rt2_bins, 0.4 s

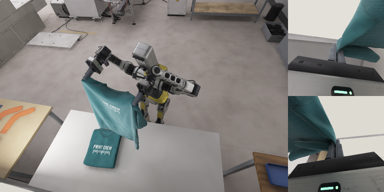R 498 -170 765, 96 1 -26, 26 0 96, 3. L 494 194 764, 97 1 -26, -26 -1 -97, 3. Base. Camera 792 489 1391, -47 -36 -81, -55 84 -6

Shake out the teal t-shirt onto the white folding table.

0 128 128 128 128 128 128 253 128 128 128 128 128 128 255 128 128 176
